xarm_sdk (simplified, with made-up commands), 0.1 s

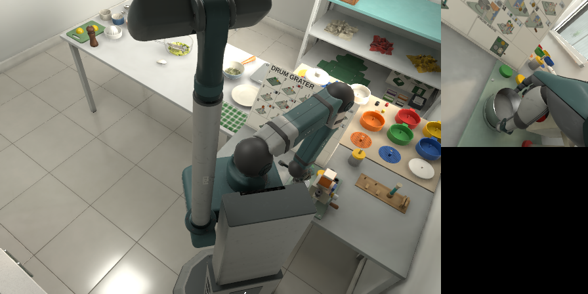R 236 -358 909, -1 -1 -100, 42 -91 0, 51, tips 15 1 125, 15 90 125, 6 45 63. Base. Camera -472 267 2150, 60 -19 -78, -21 -98 7
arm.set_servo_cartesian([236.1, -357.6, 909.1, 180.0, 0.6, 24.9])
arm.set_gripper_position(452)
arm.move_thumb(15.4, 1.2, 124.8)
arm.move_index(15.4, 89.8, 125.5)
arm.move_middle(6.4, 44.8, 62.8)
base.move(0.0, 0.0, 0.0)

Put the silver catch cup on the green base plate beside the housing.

arm.set_servo_cartesian([236.2, -357.5, 907.9, 180.0, 0.4, 25.0])
arm.set_gripper_position(499)
arm.move_thumb(15.5, -3.2, 124.5)
arm.move_index(15.2, 94.3, 125.2)
arm.move_middle(6.5, 44.4, 63.0)
